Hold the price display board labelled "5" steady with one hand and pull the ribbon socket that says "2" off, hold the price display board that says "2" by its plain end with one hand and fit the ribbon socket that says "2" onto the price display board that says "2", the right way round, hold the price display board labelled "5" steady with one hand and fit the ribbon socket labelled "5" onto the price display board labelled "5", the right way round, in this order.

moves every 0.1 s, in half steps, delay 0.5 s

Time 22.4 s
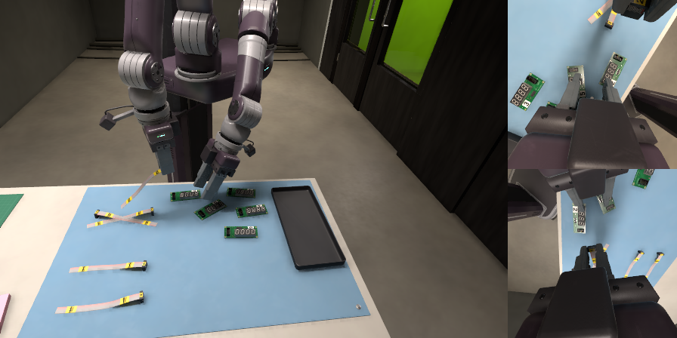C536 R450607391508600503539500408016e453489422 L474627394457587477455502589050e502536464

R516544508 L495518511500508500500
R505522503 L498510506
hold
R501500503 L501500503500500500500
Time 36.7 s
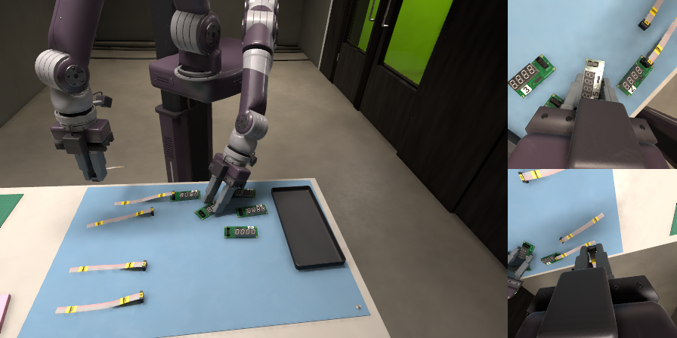C536 R419607379501600500402501479016e440495417 L481635388461585464432500573035e506542464

R503498502498404499500
R514498500500440500500
R533498498500474500500
R556500497501482498500
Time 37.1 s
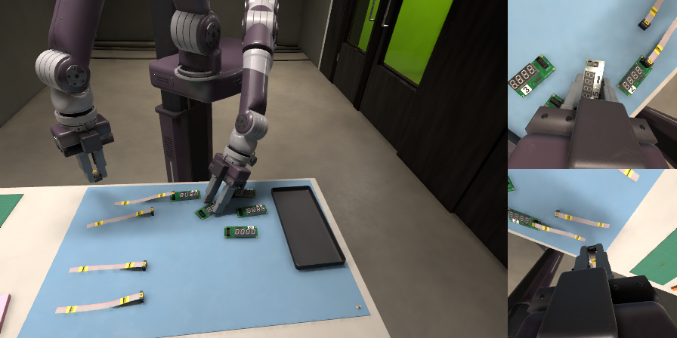C536 R419607379500600501445501417016e440494416 L481635388461585464432500573035e506542464

R574500495502476497500
R579500493501468496500
R578500495501466496500
R575500493502466494500
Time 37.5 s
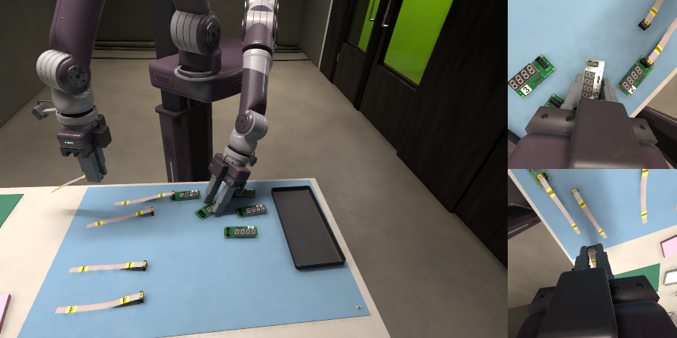C536 R421607378500600501498501400016e442494416 L481635388462585464432500573035e506542464

R575500493502464494500
R574502495502464494500
R573502496502464494500
R573508499502464494500
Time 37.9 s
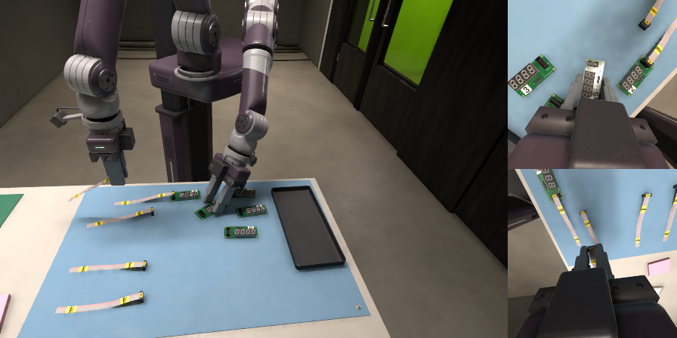C536 R436607377501600502518502402016e450493415 L482635388461585464432500573035e506542464

R572518505500466493500
R566540516500470493500
R560560526499474494500
R549574531499484497500
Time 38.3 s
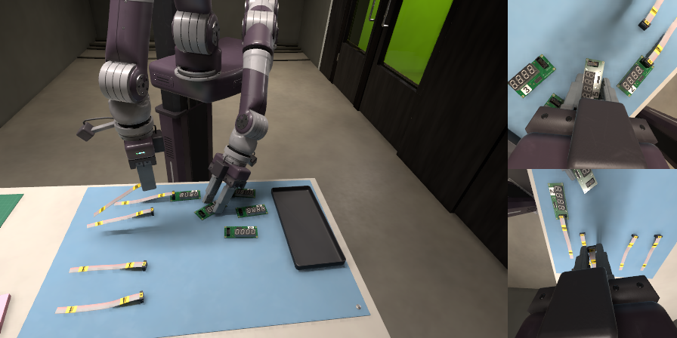C536 R452608375503600505544503410016e458493412 L482635388461585464432500573035e506542464

R537578530
R521564522
R508542513
R501520506
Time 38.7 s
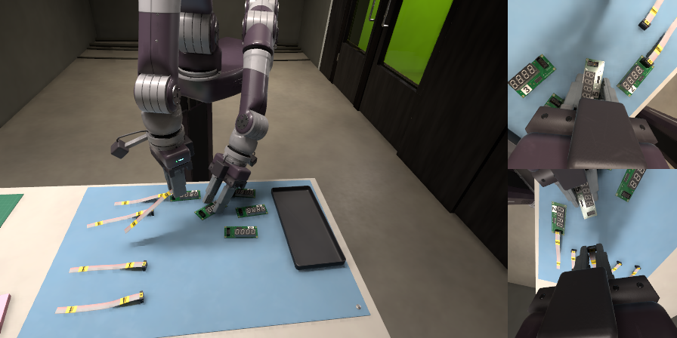C536 R467615377506600507564502423016e465498409 L482635388461585464432500573035e506542464

R499508504498500499500
hold
hold
R500498500
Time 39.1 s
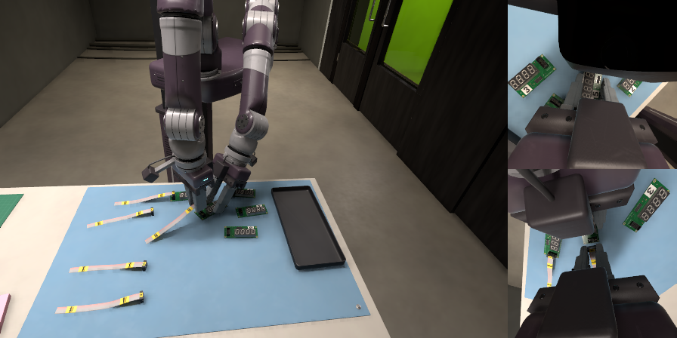C536 R474630382506600507568501427016e469508404 L482635388461585464432500573035e506542464

hold
hold
hold
R502500501
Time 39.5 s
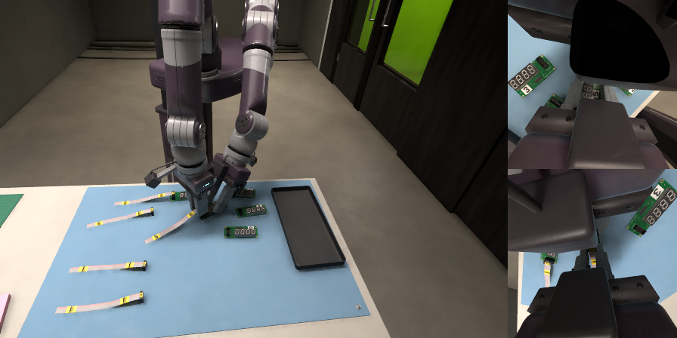C536 R474632382506600507568501427016e469509403 L482635388461585464432500573035e506542464

R503502502501502503500
R503502502
R501502503500500500500
R499502502
R499502502
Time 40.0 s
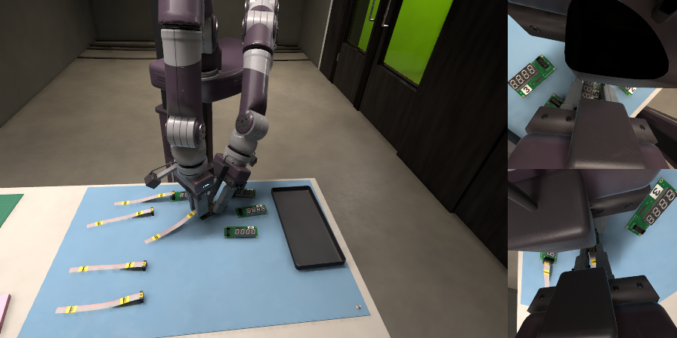C536 R474632382506600507568501427016e469509403 L482635388461585464432500573035e506542464

R499502502
R501502503
R501502503
hold
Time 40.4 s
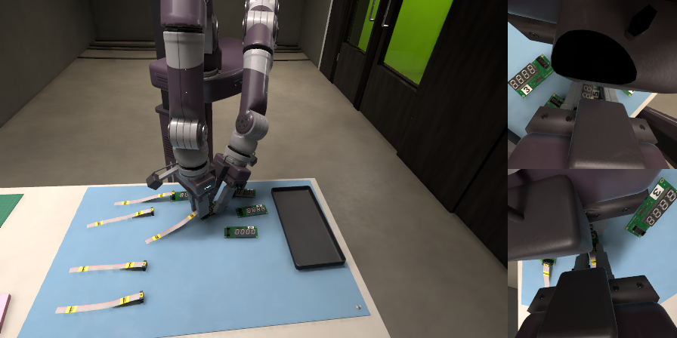C536 R474633382506600507567501426016e469510402 L482635388462585464432500573035e506542464

hold
R501506503498498499500
R501510503
R501514503500498500500
R501516503
R501518503
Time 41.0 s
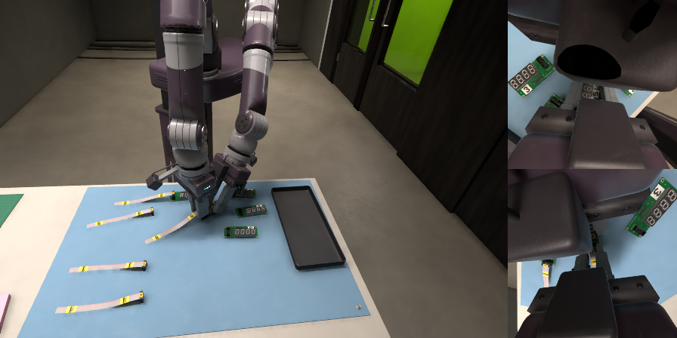C536 R474633382506600507568501426016e469510402 L482635388462585464432500573035e506542464

R501518503
hold
R501516503
R501510503
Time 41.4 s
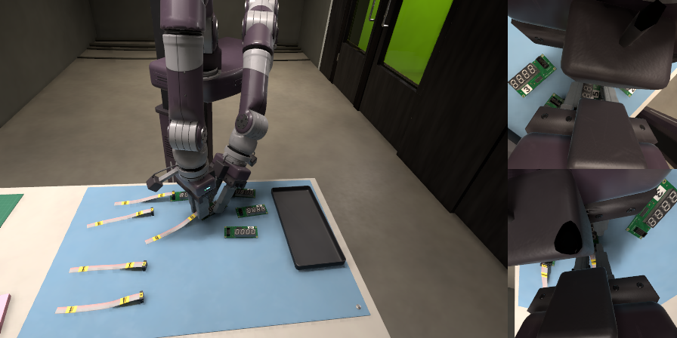C536 R475634382506600507569501427016e469511402 L482635388462585463431501573035e506542464

R501504503
R501500503
R501496503
hold
hold
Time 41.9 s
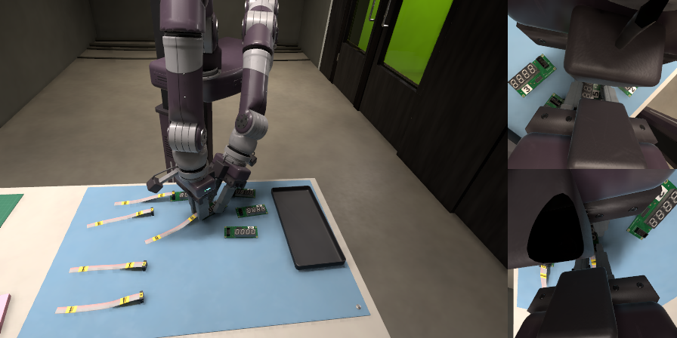C536 R475634382506600507569501427016e469512402 L482635388462585463431501573035e506543464

R501498503500500500514 L501498503500500500511
R501494503 L501494503
R499472502 L502472504
R494446498500500500513 L504446508500500500506
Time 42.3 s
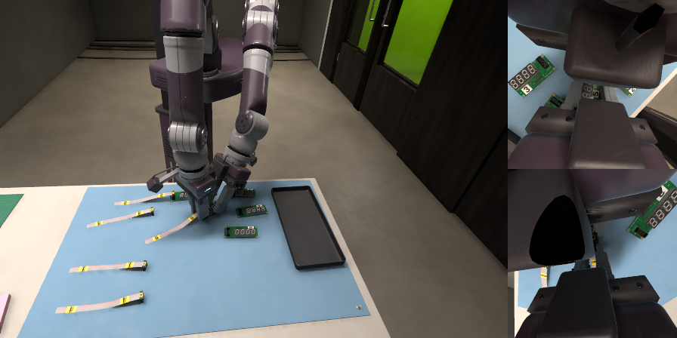C536 R474634382506600507569501427016e469511402 L482635388462585464432500573035e506542464

R480422487 L518420520
R467410473500500500517 L532408534500500500508
R464422468 L536420539
R467446470 L531446533
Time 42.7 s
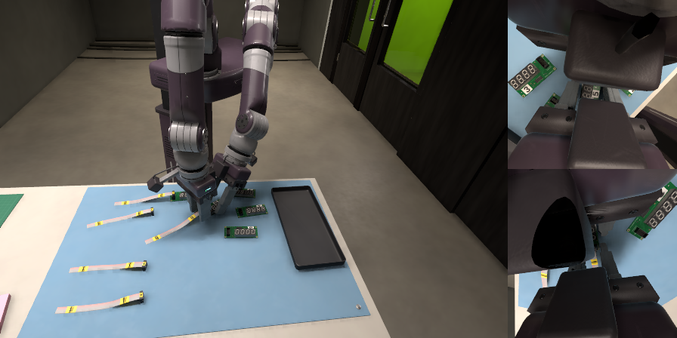C536 R475633382505600507569501427030e469509403 L482634388462585464432500573046e506540464

R480472484 L518472520
R492490494
hold
R501498503
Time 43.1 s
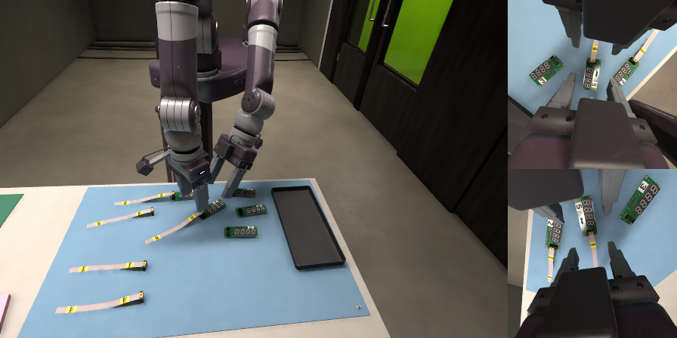C536 R470617377506600506569501427060e465498409 L487617393462585463431501573060e509521468

hold
hold
hold
hold
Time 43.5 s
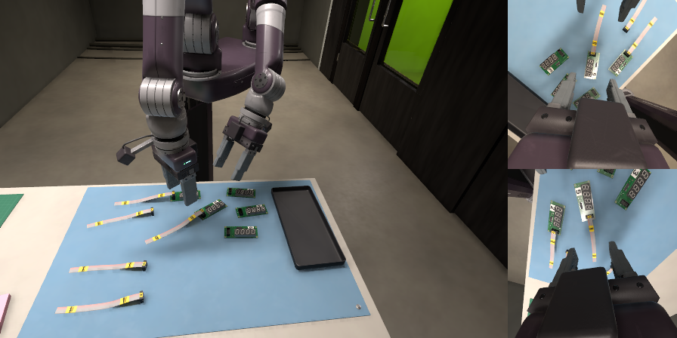C536 R466612374506600507569501427060e464496409 L490612396462585463431500573060e511517469

L501498503
hold
hold
hold
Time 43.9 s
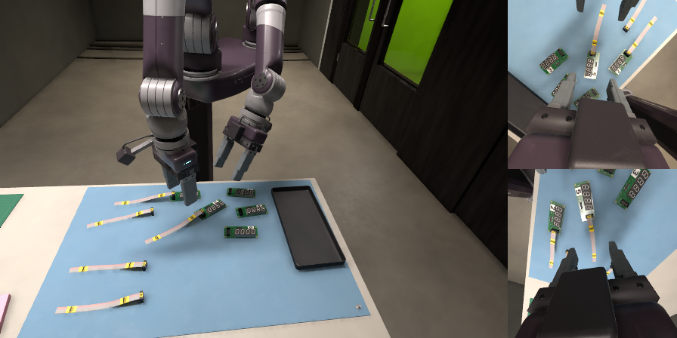C536 R466612374505600507569501427060e464496409 L490612396461585464432500573060e511517469

hold
hold
hold
hold
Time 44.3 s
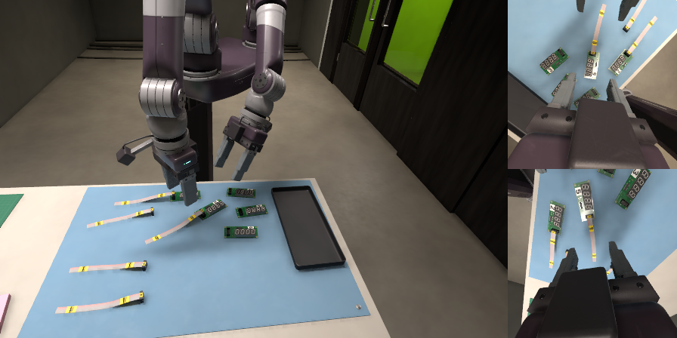C536 R466612374505600507569501427060e464496409 L490612396462585464432500573060e511517469

hold
hold
hold
hold
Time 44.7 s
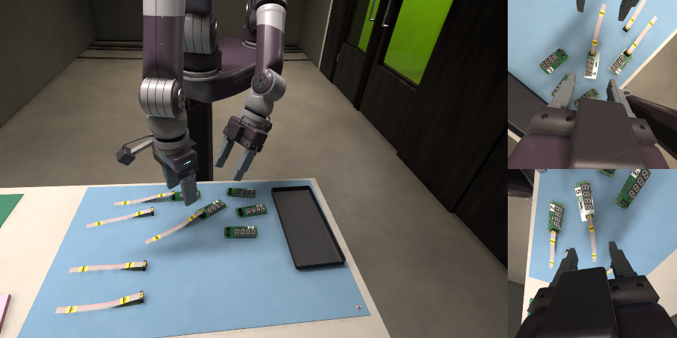C536 R466612374505600507569501427060e464496409 L490612396461585464432500573060e511517469

done
